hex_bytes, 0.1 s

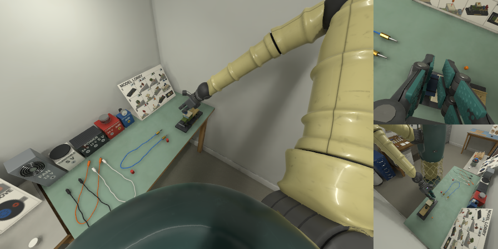R -22 557 637, -51 80 32, 54 1 84, 17. Base. Camera 1487, 0 75 66, 100 0 0

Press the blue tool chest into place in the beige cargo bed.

7D19178317DD80D80FEB1800800800
